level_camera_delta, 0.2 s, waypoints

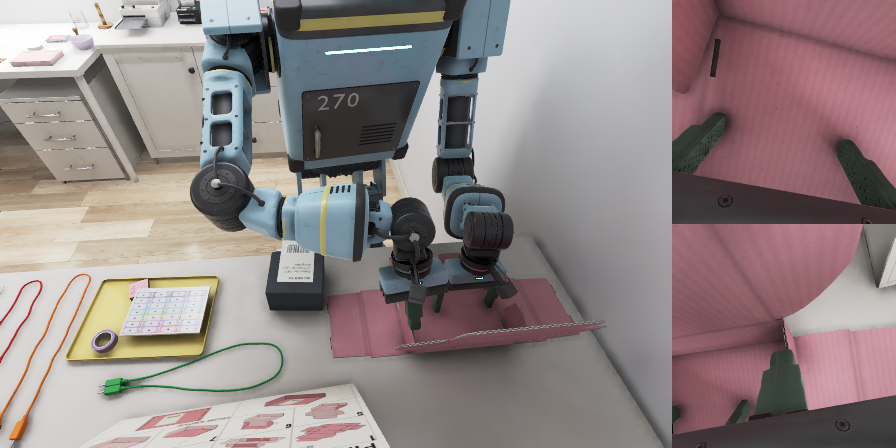R 154 599 297, 14 92 -36, -98 8 -17, 0. L 289 676 380, 2 98 -18, -99 0 -10, 110. Base. Camera 693, 1 74 67, 100 -1 0

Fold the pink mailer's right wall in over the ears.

R500508504501500500501 L501512500501499500501 B499500500
